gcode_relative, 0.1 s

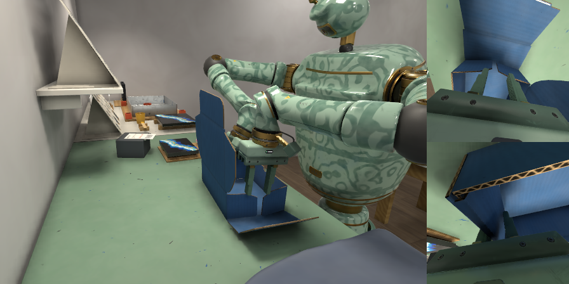R 453 -109 38, 48 -3 -88, 8 100 1, 24. L 457 129 83, 8 -2 -100, 99 -8 8, 41. Base. Camera 781 642 391, -35 -89 -30, -93 36 2

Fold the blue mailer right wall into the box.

T1 G91 G1 X-0.3 Y-0.2 Z1.3 A0.0 B0.0 C0.0 S4.1
T2 G91 G1 X0.3 Y-0.1 Z-0.5 A0.0 B0.0 C0.0 S41.7
